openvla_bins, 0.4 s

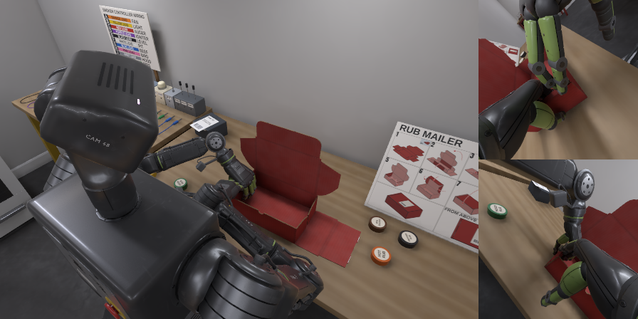R -45 145 947, 11 65 75, 25 -75 61, 96, tips 15 -12 123, 21 106 124, 4 107 126, -12 107 122, -28 104 102. L 9 131 1058, 8 75 66, -80 -35 50, 4, tips 16 -37 124, 21 -57 125, 4 -56 124, -12 -57 121, -27 -57 109. Base. Camera 797, -6 -77 -64

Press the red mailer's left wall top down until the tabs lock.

129 138 135 128 128 128 255 128 128 128 128 128 128 128 128 128 128 128 128 128 128 128 128 128 128 128 128 128 0 128 128 128 128 128 128 128 128 128 128 128 128 128 128 128 128 128 128
